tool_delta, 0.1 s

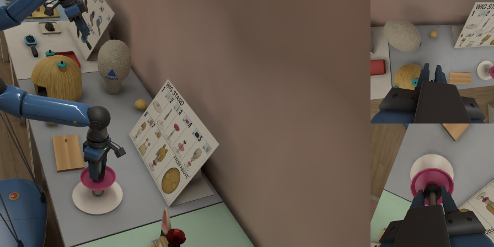R -152 950 935, 1 100 0, 31 -1 95, 44. L -295 693 1439, 44 89 9, 22 0 -98, 18. Base. Camera 1826, 9 60 79, 99 -15 0

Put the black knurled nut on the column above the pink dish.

R500500501500500500490 L500500500 B500500500
